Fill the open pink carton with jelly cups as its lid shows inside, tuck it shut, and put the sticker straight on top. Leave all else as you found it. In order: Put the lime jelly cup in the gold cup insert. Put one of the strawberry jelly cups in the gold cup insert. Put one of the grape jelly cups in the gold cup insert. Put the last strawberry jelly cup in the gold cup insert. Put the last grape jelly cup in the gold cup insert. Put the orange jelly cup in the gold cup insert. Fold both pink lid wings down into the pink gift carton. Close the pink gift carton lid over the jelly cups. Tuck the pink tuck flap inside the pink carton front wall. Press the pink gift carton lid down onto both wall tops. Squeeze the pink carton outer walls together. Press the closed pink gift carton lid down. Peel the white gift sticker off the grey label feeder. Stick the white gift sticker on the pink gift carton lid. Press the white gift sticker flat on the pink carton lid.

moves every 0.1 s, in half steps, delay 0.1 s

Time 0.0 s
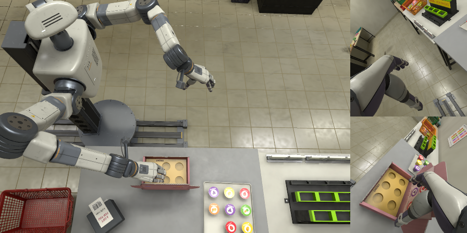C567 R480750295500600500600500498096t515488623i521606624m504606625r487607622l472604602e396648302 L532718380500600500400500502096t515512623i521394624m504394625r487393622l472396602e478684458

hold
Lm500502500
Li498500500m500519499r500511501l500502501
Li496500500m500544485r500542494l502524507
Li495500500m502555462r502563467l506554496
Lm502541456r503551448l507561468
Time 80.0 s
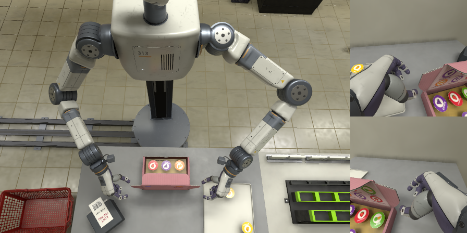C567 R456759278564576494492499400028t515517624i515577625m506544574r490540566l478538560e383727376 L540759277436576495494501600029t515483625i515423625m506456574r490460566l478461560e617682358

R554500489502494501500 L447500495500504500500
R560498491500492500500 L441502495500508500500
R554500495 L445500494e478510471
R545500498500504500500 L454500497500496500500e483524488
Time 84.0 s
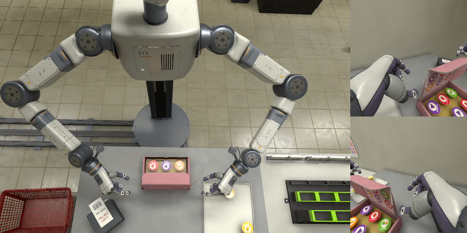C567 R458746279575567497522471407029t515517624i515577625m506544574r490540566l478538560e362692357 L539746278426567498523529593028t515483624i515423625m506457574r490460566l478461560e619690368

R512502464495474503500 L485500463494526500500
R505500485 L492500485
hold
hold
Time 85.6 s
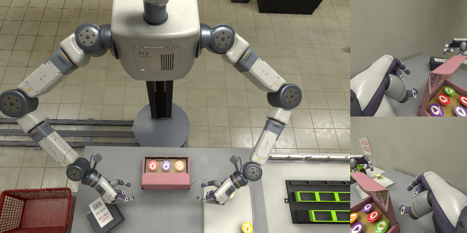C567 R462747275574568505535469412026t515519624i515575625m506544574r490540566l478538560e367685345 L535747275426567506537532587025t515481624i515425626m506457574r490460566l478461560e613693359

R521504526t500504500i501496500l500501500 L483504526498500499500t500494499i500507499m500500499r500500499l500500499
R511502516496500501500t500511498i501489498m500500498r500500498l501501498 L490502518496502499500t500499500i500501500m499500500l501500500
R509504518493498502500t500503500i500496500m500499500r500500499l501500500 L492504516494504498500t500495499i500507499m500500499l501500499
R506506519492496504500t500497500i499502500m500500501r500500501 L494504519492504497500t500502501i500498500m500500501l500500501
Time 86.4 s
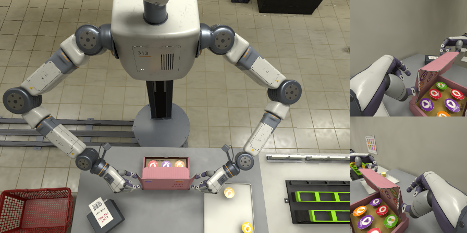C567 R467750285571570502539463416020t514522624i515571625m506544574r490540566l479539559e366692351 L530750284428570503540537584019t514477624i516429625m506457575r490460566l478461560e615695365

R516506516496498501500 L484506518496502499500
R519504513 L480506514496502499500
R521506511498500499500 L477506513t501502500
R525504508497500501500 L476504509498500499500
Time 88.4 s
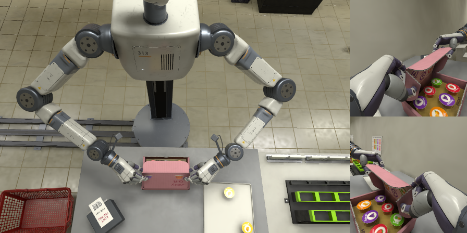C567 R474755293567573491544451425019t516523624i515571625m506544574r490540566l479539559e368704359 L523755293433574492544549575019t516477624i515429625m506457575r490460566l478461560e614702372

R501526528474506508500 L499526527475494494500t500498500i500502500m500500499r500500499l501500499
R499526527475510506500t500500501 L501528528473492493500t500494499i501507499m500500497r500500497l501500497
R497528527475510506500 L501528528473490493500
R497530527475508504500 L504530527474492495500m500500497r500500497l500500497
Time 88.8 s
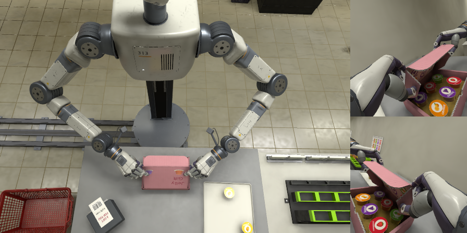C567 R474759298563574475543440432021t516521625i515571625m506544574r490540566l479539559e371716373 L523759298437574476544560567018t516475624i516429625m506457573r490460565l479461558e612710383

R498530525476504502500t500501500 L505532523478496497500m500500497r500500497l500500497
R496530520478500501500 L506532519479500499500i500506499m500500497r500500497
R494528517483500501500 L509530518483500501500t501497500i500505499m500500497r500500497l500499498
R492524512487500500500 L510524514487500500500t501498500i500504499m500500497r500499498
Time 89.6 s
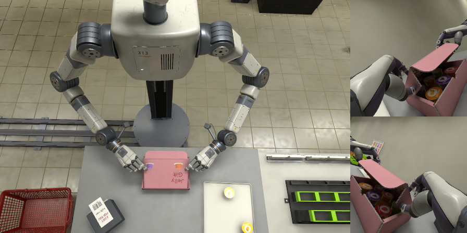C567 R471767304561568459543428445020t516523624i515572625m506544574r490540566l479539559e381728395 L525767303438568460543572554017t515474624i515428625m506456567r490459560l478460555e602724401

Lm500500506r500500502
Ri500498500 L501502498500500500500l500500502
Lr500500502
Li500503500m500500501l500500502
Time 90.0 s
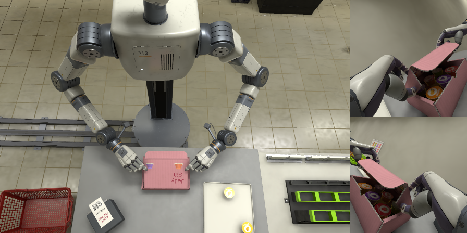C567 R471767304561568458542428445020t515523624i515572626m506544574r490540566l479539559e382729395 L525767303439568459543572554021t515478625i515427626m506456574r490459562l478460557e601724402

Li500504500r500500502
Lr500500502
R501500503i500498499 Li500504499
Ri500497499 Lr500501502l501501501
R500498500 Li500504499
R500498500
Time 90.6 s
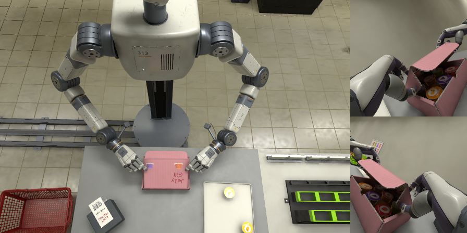C567 R472767304561568458542428445020t515523624i515572625m506544574r490540566l479539559e381729396 L525767303439568459543572554021t515478625i515428625m506456574r490459566l478460559e601724402

Li500504499
hold
L506496502t500511500i500492500
L511488504503498499500i500490500
Ri501498500 L508466515509492492500i500490500
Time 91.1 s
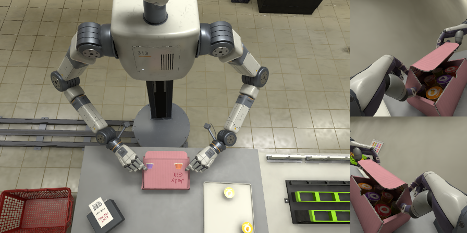C567 R472767304561568458542428445020t515523624i515571625m506544574r490540566l479539559e381728396 L526767303439568459543572554023t515480625i515427625m506456574r490460566l479461559e601724402

L489438534520484486500i500495500
Ri500498501 L468420551527478482500i500499500
L459418554529474478500
L454436542530472479500
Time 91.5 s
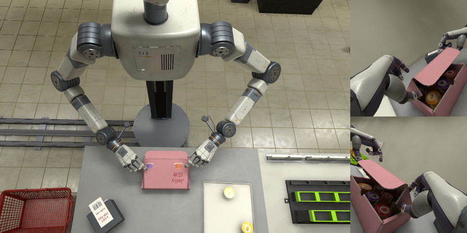C567 R472767304561568458542428445019t515523624i515571625m506544574r490540566l479539559e381728396 L524757309448577462543561566037t515489625i515417625m506456574r490460566l479461559e612712401

Ri500498500 L444458523532470475500
L433488505534470474500
Ri500499499 L423516491537470472500
L420538481539468471500e374602397
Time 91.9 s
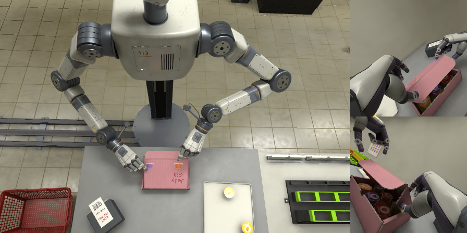C567 R472767304561568458542428445019t515523624i515571626m506544574r490540566l479539559e381728396 L514748315469591472536538585037t515489625i515418625m506456574r490460566l479461559e613709385

L421554478540466469500e354592400
L437550479532472475500
L466536489518484483500
L491520497
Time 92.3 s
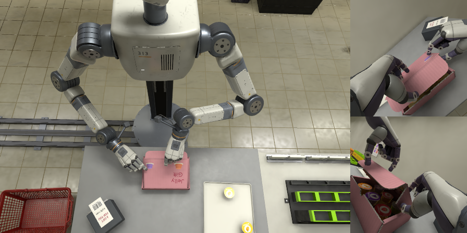C567 R471767304561568458542428445020t515523624i515571625m506544574r490540566l479539559e381729396 L499758312490599492520509597037t515489625i515418625m506456574r490460566l479461559e588727366

L502508501503498499500
hold
hold
hold
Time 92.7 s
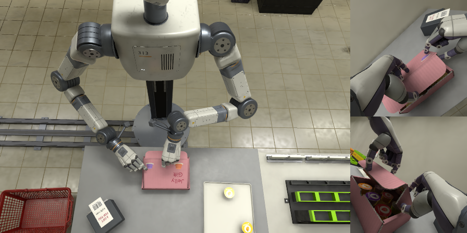C567 R472767304561568458542428445020t515523624i515571625m506544574r490540566l479539559e381729396 L498760312493600496518505598037t515489625i515417625m506456574r490460566l479461559e584728365

Rt500496501i500502500 L501510503487500502500t500488500
Ri500503500 L501516503475500504500
Rt500497500 L501518504471500505500t500488500
R498500499 L501518503471500505500t500498499i501510500m500500499r500500499
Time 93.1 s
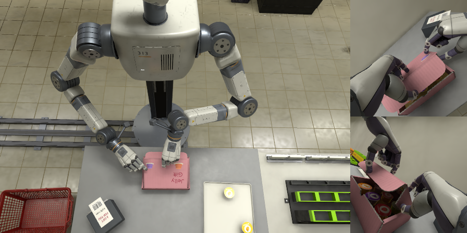C567 R472767304561568458542428445023t515520625i515573625m506544574r490540566l479539559e381729396 L498761312492599488518513598031t515483625i515417625m506456574r490460566l479461559e585729368

R490496499 L500518500471502505500m500500498r500499498l500500499
R482490496501498503500 L500520500470502507500t501497499i501512499m500500497l500500498
R482486490507498511500 L500518500470502507500t500492499i500507499r500500498e512504534
R485486482512500521500 L499516502470502507500t501491499
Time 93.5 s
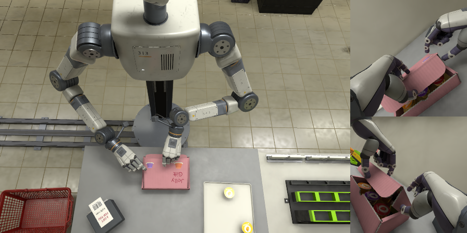C567 R470766304561568459543428445025t515519624i515574625m506544574r490540566l479539559e379727395 L498764311489594469518533593029t515484624i515424625m506456573r491459565l479461558e588731376

R490492480516500529500 L500514500471504505500t501491499i500505500m500500499r499500498
R494498479519500532500 L500516500475504504500l500500499
R496500480519500532500 L499518502479504506500i501506500
R498502480519500532500 L501520504484502505500
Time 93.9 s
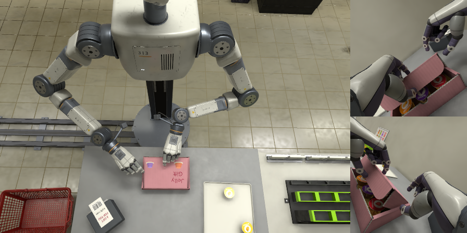C567 R467765301548581466554443439025t515519624i515574625m506544574r490540566l479539559e369716380 L498766311485586451518551584023t514479624i515426625m506456571r490460563l479461557e589731382

R499510478519500532500 L500520506484502503500t502493499i501507499
R499518470519500532500 L500522506486502504500
R499530458520500530500e524450398 L501522504486502504500
R502536450518498529500e535458402 L501522504486504504500
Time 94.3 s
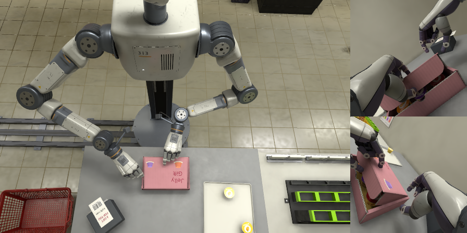C567 R466767297528593477564464432025t515519624i515574625m506544574r490540566l479539559e367704360 L498769312482580442518560578022t515479624i515427625m506456571r490460563l478461557e589732386

R502530456513498523500 L499522504486504504500
R501520471509500516500 L499520504488504504500
L499512504
R499502496 L499506502
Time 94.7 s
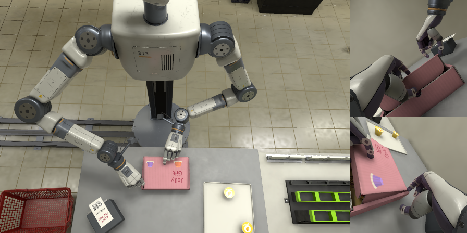C567 R466773289513598487569482430025t515519624i515574625m506544574r490540566l479539559e374698344 L498773313478573436517568571022t515478624i516427625m506456571r490460563l478461557e589733389

L498504499498500499500
hold
hold
hold
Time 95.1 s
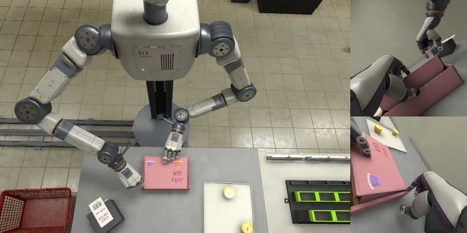C567 R466774288512598488569483430025t515519624i515574625m506544574r490540566l479539559e374697344 L498773313478572434518569570021t515478624i515427625m506456571r490460563l478461557e588733389

L499502502520496496500t500498500i500503500
R500502500 L499502504537492491500t499500500i500501500e498500489
R499512497 L499504508539494490500t500502500i500498500
R499522496500498500500 L499508510532496492500t500504500i500497500
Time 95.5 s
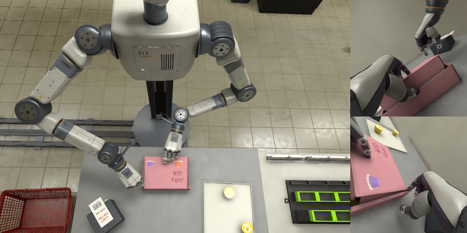C567 R466774288512598487569483430025t515519624i515574625m506544574r490540566l479539559e374698344 L498774314482580443517560578023t516479624i515426625m506456571r490460563l478461557e588733388

R501524496 L499510508527498494500t500505500i500497500
R501520498 L503506505523498495500
R500522500 L513488498516502497500
R497528501 L530470491512506496500
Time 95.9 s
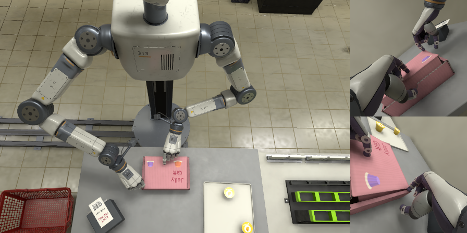C567 R466777288512598487570482431024t515519624i515574625m506544574r490540566l479539560e375700344 L498775316487590459518543588030t515483624i515419625m506456571r490460563l478461557e588733386

L556460479511512493500t500501500i500503500
Ri500501501 L574462468513516492500t500502500i500501500m500500502r500500502l500500501e579430461
R496512499 L580470451518520491500l500500502e580416451
R494498498 L575482439518520491500i500499500m500500503r500500502e566416448
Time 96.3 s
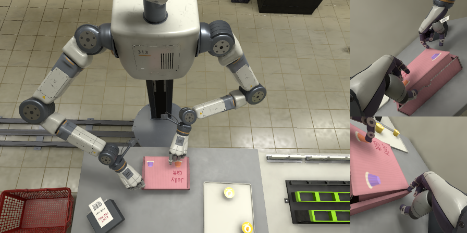C567 R466778288514598486570480431025t515519624i515574625m506544574r490540566l479539559e376701345 L508768314488594467526535590030t515484624i515422625m506456571r490460563l478461557e598724380

R484478497504500499500i500501501 L567502427515518492500r500500502l501500502
R469460492504500495500 L558522427513514494500
R436460485500500487500 L554534427510512495500
R408470480496500480500 L549538430510510495500
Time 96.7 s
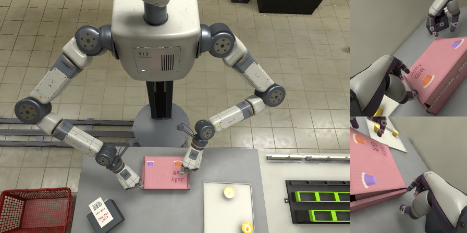C567 R463774287515598488569481431025t515519624i515575626m506544574r490540566l479539560e373697345 L522769301490597479539523589031t515485624i515421625m506456574r490460566l479461559e608710371

R390482476494502475500i500499499 L537538447508508496500t500501501
R391484474490504473500 L519534468
R393486474483508475500 L508528488501502498500
R396486478478510478500 L503522499
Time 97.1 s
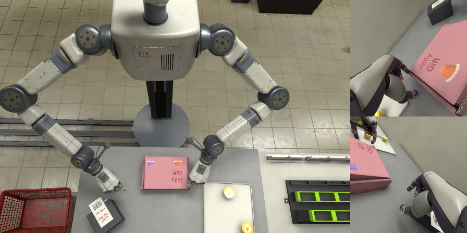C567 R444769282530594483564467431025t515519624i515574625m506544574r490540566l479539559e363687352 L529776290492598485544518588032t515486625i515421625m506456574r490460566l479461560e608706365

R401488481475512481500 L501522503
R403488480472514484500 L501532504
R408492478468516487500 L501532503
R415494478469516492500 L504528501
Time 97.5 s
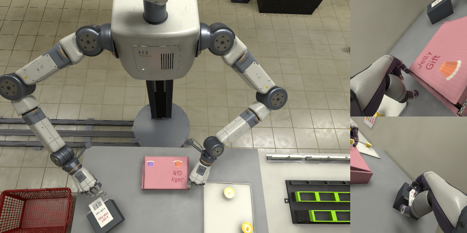C567 R424766278540585465553447434025t515519624i515574625m506544574r490540566l479539560e358690365 L529778290491598482545520587032t515486625i515421625m506456574r490460566l479461560e607708366

R437496481477512494500 L502516501
R459498484484508497500 L501500503
R482500490492504499500 L497478516e511480493
L488458536i501501501
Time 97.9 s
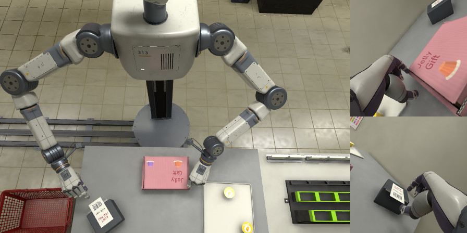C567 R410764274540575448545434440025t515519624i515574625m506544574r490540566l479539559e357693371 L529778290491598483545520587033t515486625i514420625m506456574r490460566l479461560e608708366

L476448564
L468456588
L464478595i500500499
L465500592
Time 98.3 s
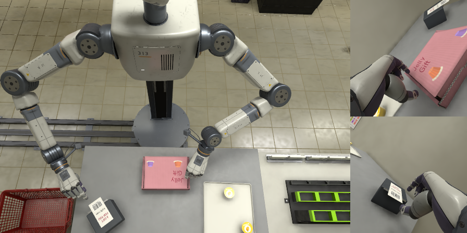C567 R410764273540574446545433440025t515519624i515574625m506544574r490540566l479539560e357693371 L525769301492598484545518588032t515486625i515421626m506456574r490460566l479461560e611706370

L473518569e495520526
L482528547
L492530523
L498528512
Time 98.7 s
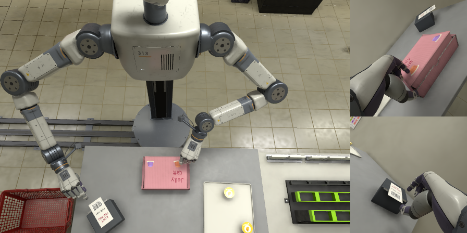C567 R410764273540575446545433440025t515519624i515574625m506544574r490540566l479539559e357693371 L520771316492598484545518588032t515486625i515421625m506456574r490460566l479461560e610710375

L500524506
L499522504i500502501
L499522502
L499522502
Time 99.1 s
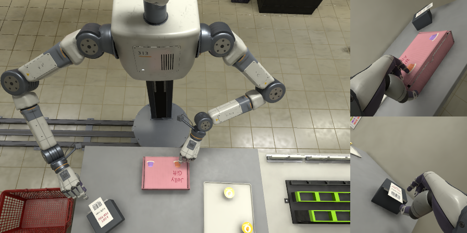C567 R410764273540575447545433440025t515519624i515574625m506544574r490540566l479539560e357693371 L520775317492598484545518588033t515486625i514419625m506456574r490460566l479461560e609712377

L501526503
L502526501i502502501
hold
L502526501i503503501
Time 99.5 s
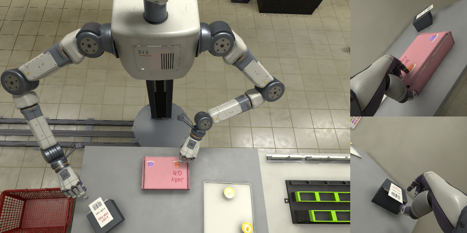C567 R410764274540574446545433440025t515519624i515574625m506544574r490540566l479539560e357693371 L519776317491598481544521587033t515486625i513420625m506456574r490460566l479461560e609712378

L502526501
Li504503500
hold
hold
hold
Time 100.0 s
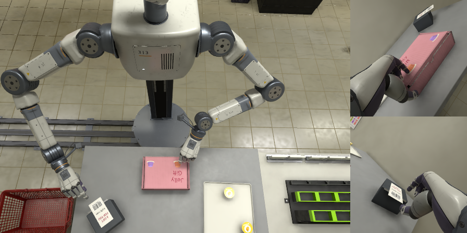C567 R410764274540574446545433440025t515519624i515574625m506544574r490540566l479539559e357693371 L519776317491598481544522587033t515486625i515420625m506456574r490460566l479461560e609712379

R498502493 Li503503501
hold
hold
hold
Rt500503500i500498500 L499510502t500495500i501506501
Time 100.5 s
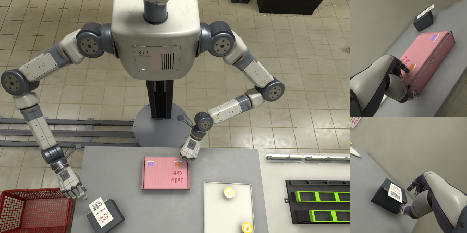C567 R410764273540575446545433440025t515519624i515574625m506544574r490540566l479539560e357694371 L520776317491598481544522587033t515486625i515420625m506456574r490460566l479461560e609712379

R503504499t501512498i501489498m500500498r500500498l500500499 L499494502i500505501
R515508505503498499500t500504500i500497500m500499500r499500500l501500500 L499480502t500495499i500505500
R535514516503496497500t500513498i501488498m500500498r500501498l500500498 L500466500t500495500i500505500
R560520529506492496500t499496501i499504501m500500501r500500501l500500501 L500456500t500498499i500504499
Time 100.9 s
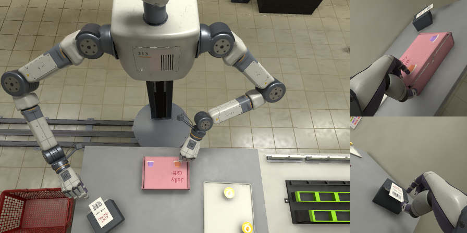C567 R412765274541575448545434440015t516526623i516568624m506543573r490540565l479539559e357694371 L519773317492598484544518588025t515481624i515424625m506456574r490460566l479461560e610711378

R578526537508488494500 L500454500t500489498i501513498m500500498r500500498l500500499
R586528539511488493500 L501462498t500496499i500505499m499500500r501500500l500501500
R587528542511488493500 L501472498502502501500t501487498i502512498m500500498r500500498l500500498
R585524543509490492500 L504470495500506506500t500504501i500496501m500500501r500500501l500500501
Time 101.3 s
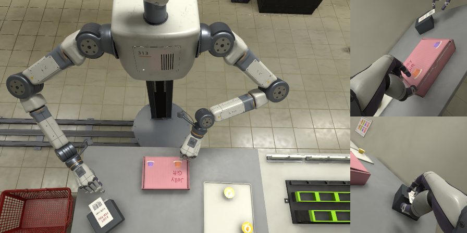C567 R427770281547576455546435440019t515523624i515571625m506543574r490540566l479539560e360698370 L520765318492598485545517588014t515473623i516433624m506456573r490460565l479461559e611708376

R585522548509490492500 L509462492500512513500i499495501
R587518550509492492500 L518450485499520521500m500500502
R586514552509492492500 L522446480499526529500
R586510552507494492500 L523464474494526538500
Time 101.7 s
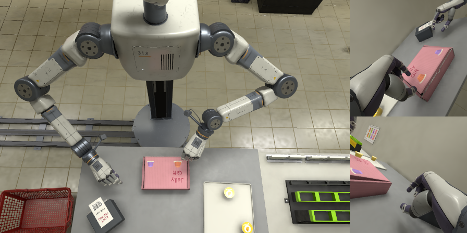C567 R445774291554576463547437438019t515523624i515571625m506543574r490540566l479539560e363704371 L521757315480597486552523583019t515477624i515429625m506456574r490460566l478461560e616701376

R583504553507494492500 L523494474490524541500t500501500
R583500555507498492500 L522534478484516541500
R579494554507500492500e526544536 L522562480481508538500
R561494544504502493500 L518586489478502533500
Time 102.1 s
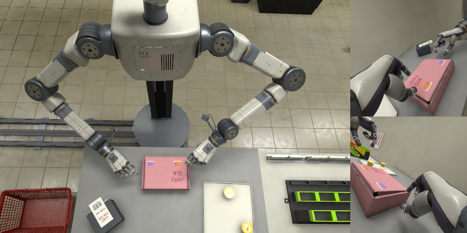C567 R462775302559574468545437437019t515523624i515571625m506543574r490540566l479539560e367712376 L525757310453587483554544572020t515477624i515429625m506456574r490460566l478461560e621693380

R539494528504502495500 L516588491478498527500
R517498512 L511572493483496520500
R505500504 L506546494487496513500
L501522496
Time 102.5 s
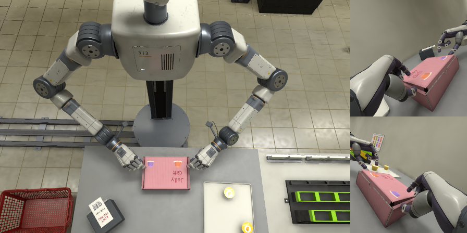C567 R469774307561573470543438435019t515523624i515571625m506543574r490540566l479539560e371718382 L527772308440575472544561566020t515478624i515429625m506456574r490460566l478461560e613710390

hold
hold
L500500500
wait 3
R501498503 L499498502
